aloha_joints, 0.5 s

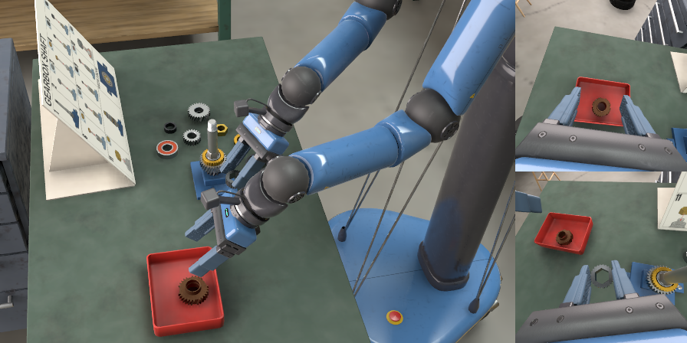R joints -45 21 71 -20 -54 -150, 560 178 131, 63 24 -74, 36 -93 0, 36. L joints 21 17 81 18 -60 153, 663 371 157, 67 -4 -74, -6 -100 0, 68. Torso joints 845. Base. Camera 740 1128 1155, -16 -67 -72, -98 21 3
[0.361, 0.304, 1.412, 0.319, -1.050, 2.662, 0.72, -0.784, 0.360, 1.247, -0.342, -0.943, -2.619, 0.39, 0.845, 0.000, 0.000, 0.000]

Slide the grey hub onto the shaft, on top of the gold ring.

[0.361, 0.304, 1.412, 0.318, -1.050, 2.662, 0.72, -0.704, 0.303, 1.562, -0.348, -1.214, -2.631, 0.28, 0.845, 0.000, 0.000, 0.000]
